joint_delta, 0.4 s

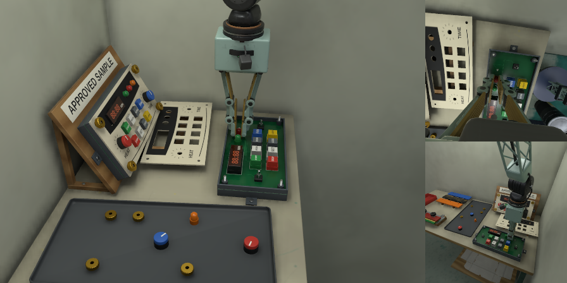R joints 17 42 107 0 32 73, 744 -225 54, 0 0 -100, -100 0 0, 12. Torso joints 145. Base. Camera 706 673 604, 10 -83 -56, -99 -12 0

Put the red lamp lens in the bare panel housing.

R500500500500500500517
